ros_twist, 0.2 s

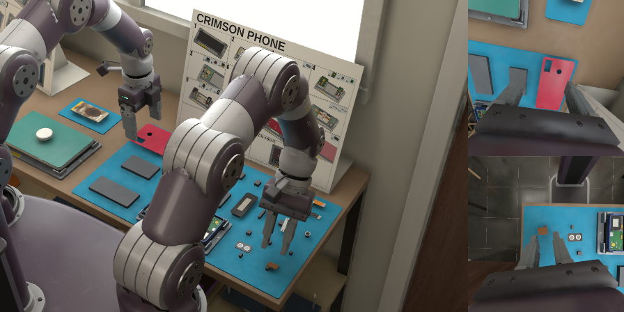R 389 -210 44, -44 -2 -90, -18 98 6, 29. L 525 216 68, 0 0 -100, 100 -2 0, 78. Base. Camera -397 -586 1066, 63 38 -67, 52 -85 1

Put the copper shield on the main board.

right_twist: {linear: {x: 0.003, y: -0.021, z: -0.017}, angular: {x: -0.04, y: 0.07, z: -0.27}}
right_gripper: {position: 0.029}
left_twist: {linear: {x: 0.000, y: 0.000, z: 0.000}, angular: {x: 0.00, y: 0.00, z: 0.00}}
left_gripper: {position: 0.078}
cmd_vel: {linear: {x: 0.000, y: 0.000}, angular: {z: 0.00}}
